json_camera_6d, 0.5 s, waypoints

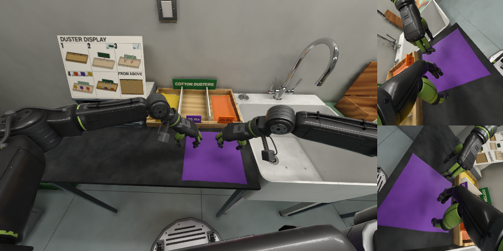R 170 85 541, 12 55 83, -95 -19 26, 50, tips 15 14 124, 24 79 125, 7 80 125, -10 40 66, -21 39 60. L -7 79 549, -9 66 75, -99 1 -13, 49, tips 15 -15 124, 23 -79 126, 6 -79 126, -10 -40 66, -22 -39 59. Base. Head -8 47. Camera 509, 0 -68 -73
{"right": {"position": [0.170, 0.085, 0.541], "rotation": [-0.301, 0.813, -0.498, -0.946, -0.189, 0.264], "gripper": 0.050, "thumb": [0.015, 0.014, 0.124], "index": [0.024, 0.079, 0.125], "middle": [0.007, 0.080, 0.125], "ring": [-0.010, 0.040, 0.066], "little": [-0.021, 0.039, 0.060]}, "left": {"position": [-0.007, 0.079, 0.549], "rotation": [0.099, 0.751, -0.652, -0.991, 0.014, -0.134], "gripper": 0.049, "thumb": [0.015, -0.015, 0.124], "index": [0.023, -0.079, 0.126], "middle": [0.006, -0.079, 0.126], "ring": [-0.010, -0.040, 0.066], "little": [-0.022, -0.039, 0.059]}, "base": [0.000, 0.000, 0.000], "head": [-0.140, 0.819]}

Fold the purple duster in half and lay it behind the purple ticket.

{"right": {"position": [0.174, 0.121, 0.573], "rotation": [-0.301, 0.813, -0.498, -0.946, -0.189, 0.265], "gripper": 0.050, "thumb": [0.015, 0.014, 0.124], "index": [0.024, 0.079, 0.125], "middle": [0.007, 0.080, 0.125], "ring": [-0.010, 0.040, 0.066], "little": [-0.021, 0.039, 0.060]}, "left": {"position": [-0.006, 0.110, 0.584], "rotation": [0.098, 0.751, -0.653, -0.991, 0.014, -0.134], "gripper": 0.050, "thumb": [0.015, -0.015, 0.125], "index": [0.023, -0.080, 0.126], "middle": [0.006, -0.079, 0.126], "ring": [-0.010, -0.040, 0.066], "little": [-0.021, -0.040, 0.059]}, "base": [0.000, 0.000, 0.000], "head": [-0.140, 0.819]}
